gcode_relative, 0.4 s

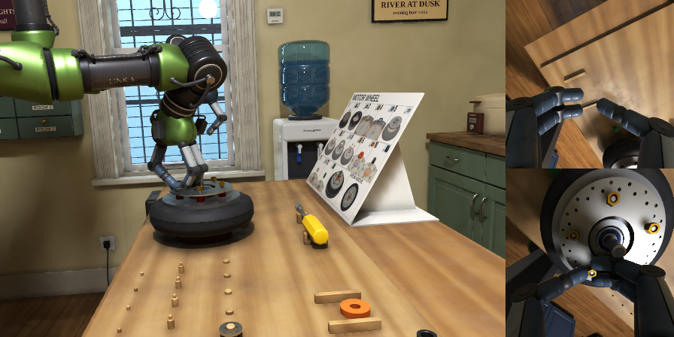R 403 -22 107, 0 0 -100, 82 -58 0, 2, tips 0 -10 130, 12 9 131, -12 9 130. L 445 361 169, 0 0 -100, 87 -49 0, 16, tips 0 17 129, 12 -16 131, -12 -15 131. Base. Camera 486 -800 284, 7 98 -18, 100 -8 -4

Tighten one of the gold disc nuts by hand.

T1 G91 G1 X0.1 Y0.8 Z-1.8 A0.0 B0.0 C-17.1 S0.0
T1 M100 (thumb) 0.0 3.2 -3.2
T1 M100 (index) 0.0 -3.0 -2.2
T1 M100 (middle) 0.0 -1.9 -1.7
T2 G91 G1 X0.0 Y0.0 Z0.0 A0.0 B0.0 C0.0 S16.1
